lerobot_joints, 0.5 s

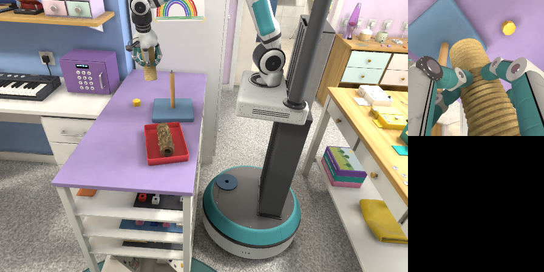R joints -18 16 96 -15 70 95, 570 104 1071, 4 -25 -97, 31 -92 25, 58, tips 0 -19 141, 23 -9 146, 29 35 146, -30 36 146, -24 -10 147. Torso joints 643. Base. Camera 132 1165 1505, 13 -80 -59, -98 -20 4
{"j1.pos": -18.2, "j2.pos": 16.5, "j3.pos": 96.4, "j4.pos": -15.1, "j5.pos": 70.1, "j6.pos": 95.4, "grip.pos": 37, "thumb_x.pos": 0.0, "thumb_y.pos": -19.4, "thumb_z.pos": 141.1, "index_x.pos": 23.1, "index_y.pos": -8.8, "index_z.pos": 145.8, "middle_x.pos": 28.7, "middle_y.pos": 34.7, "middle_z.pos": 145.5, "ring_x.pos": -29.6, "ring_y.pos": 35.9, "ring_z.pos": 145.8, "little_x.pos": -24.4, "little_y.pos": -10.3, "little_z.pos": 146.7, "t1.pos": 642.9, "forward.pos": 0.0, "left.pos": 0.0, "turn_left.pos": 0.0}

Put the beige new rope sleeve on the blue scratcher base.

{"j1.pos": -25.9, "j2.pos": 2.3, "j3.pos": 111.0, "j4.pos": -33.8, "j5.pos": 69.4, "j6.pos": 104.6, "grip.pos": 27, "thumb_x.pos": 0.0, "thumb_y.pos": -17.9, "thumb_z.pos": 140.0, "index_x.pos": 2.3, "index_y.pos": -1.5, "index_z.pos": 133.8, "middle_x.pos": 14.8, "middle_y.pos": 23.7, "middle_z.pos": 140.7, "ring_x.pos": -13.6, "ring_y.pos": 22.8, "ring_z.pos": 139.8, "little_x.pos": -1.7, "little_y.pos": -0.5, "little_z.pos": 133.8, "t1.pos": 642.9, "forward.pos": -0.2, "left.pos": -0.1, "turn_left.pos": 0.0}
